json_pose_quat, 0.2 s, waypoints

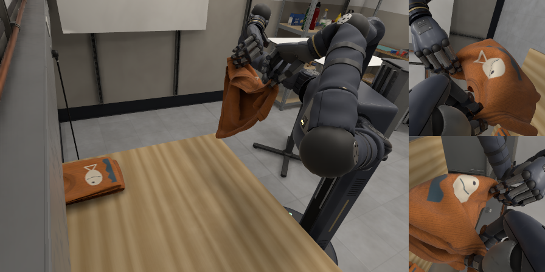R 414 -44 382, 70 37 -61, -47 89 0, 0, tips 18 40 125, 22 57 126, 5 53 126, -12 47 121, -28 49 109. L 333 109 383, 56 15 -82, -27 96 -1, 0, tips 16 -41 124, 22 -54 127, 3 -49 126, -12 -46 122, -28 -49 109. Base. Camera 546 793 637, -6 -83 -55, -99 0 11
{"right": {"position": [0.414, -0.044, 0.382], "rotation": [0.427, -0.215, 0.872, 0.106], "gripper": 0.000, "thumb": [0.018, 0.040, 0.125], "index": [0.022, 0.057, 0.126], "middle": [0.005, 0.053, 0.126], "ring": [-0.012, 0.047, 0.121], "little": [-0.028, 0.049, 0.109]}, "left": {"position": [0.333, 0.109, 0.383], "rotation": [0.300, -0.132, 0.944, 0.039], "gripper": 0.000, "thumb": [0.016, -0.041, 0.124], "index": [0.022, -0.054, 0.127], "middle": [0.003, -0.049, 0.126], "ring": [-0.012, -0.046, 0.122], "little": [-0.028, -0.049, 0.109]}, "base": [0.000, 0.000, 0.000]}

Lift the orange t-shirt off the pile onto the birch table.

{"right": {"position": [0.415, -0.044, 0.382], "rotation": [0.426, -0.215, 0.872, 0.105], "thumb": [0.022, 0.086, 0.096], "index": [0.019, 0.029, 0.112], "middle": [0.005, 0.038, 0.118]}, "left": {"position": [0.334, 0.110, 0.383], "thumb": [0.022, -0.083, 0.098], "index": [0.018, -0.023, 0.110], "middle": [0.005, -0.036, 0.118]}}
